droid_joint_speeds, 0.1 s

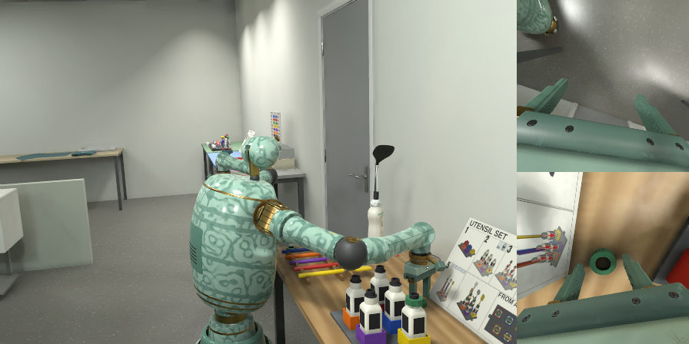R joints 76 73 -63 91 -133 109 53, 504 -480 829, 0 0 -100, -95 -32 0, 63. L joints 108 34 75 94 40 128 5, 196 677 965, 0 0 -100, 0 100 0, 110. Torso joints 207. Base. Camera -457 -1651 1502, 34 93 -16, 94 -35 -5

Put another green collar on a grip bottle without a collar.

[-0.08, -0.01, 0.00, 0.00, 0.03, -0.10, 0.06, 0.43, 0.00, 0.00, 0.00, 0.00, 0.00, 0.00, 0.00, 0.00, 0.000, 0.000, 0.000, 0.00]
